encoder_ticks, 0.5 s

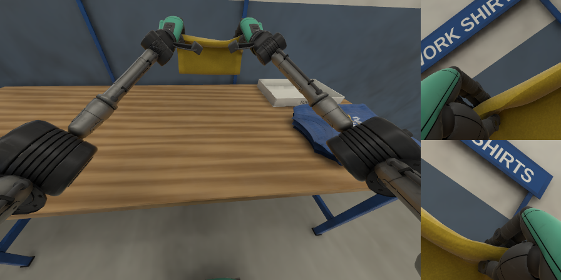R joints 91 25 -49 59 12 -22 44, 871 -185 277, 84 11 -53, 52 6 85, 2, tips 15 36 125, 22 53 127, 1 51 126, -12 42 119, -28 49 109. L joints 92 5 -46 50 -4 -26 49, 870 28 273, 83 -15 -53, -52 11 -85, 4, tips 16 -44 121, 16 -64 126, 3 -62 125, -13 -57 122, -28 -57 109. Torso joints 137. Base. Head -6 28. Camera 210 -9 375, 72 -9 -69, -10 -99 3
3082,2337,1491,2720,2187,1799,2544,2,15,36,125,22,53,127,1,51,126,-12,42,119,-28,49,109,3095,2110,1525,2618,1997,1757,2608,4,16,-44,121,16,-64,126,3,-62,125,-13,-57,122,-28,-57,109,137,0,0,2048,1980,2366

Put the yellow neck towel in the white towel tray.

3081,2338,1493,2725,2185,1796,2545,0,21,80,100,18,24,112,5,38,118,-12,41,119,-27,49,109,3093,2113,1526,2625,1995,1754,2609,0,20,-74,103,19,-38,115,4,-50,120,-13,-55,121,-28,-57,109,137,34,-154,2047,1981,2368
